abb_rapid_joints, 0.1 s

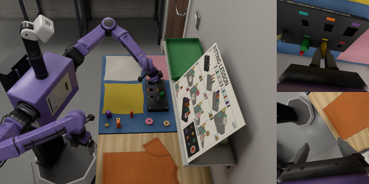R joints 153 58 52 120 88 112 -74, 390 -230 251, -1 0 -100, 100 0 -1, 94. L joints 135 71 32 107 -90 -66 82, 553 438 67, 43 20 -88, -42 91 0, 18. Torso joints 654. Base. Camera 851 -734 1367, -24 61 -75, 92 38 2
T_ROB_R: MoveAbsJ [152.5,57.6,51.6,120.3,88.2,111.5,-74.1], vmax, fine, tool0;
T_ROB_R: g_MoveTo 94.0;
T_ROB_L: MoveAbsJ [135.1,71.3,31.6,106.7,-89.8,-66.5,81.9], vmax, fine, tool0;
T_ROB_L: g_MoveTo 18.4;
Set_torso [654.4];
Set_base [0.0,0.0,0.0];

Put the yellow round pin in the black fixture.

T_ROB_L: MoveAbsJ [134.2,70.8,31.4,106.3,-90.3,-65.4,82.0], vmax, fine, tool0;
T_ROB_L: g_MoveTo 0.0;
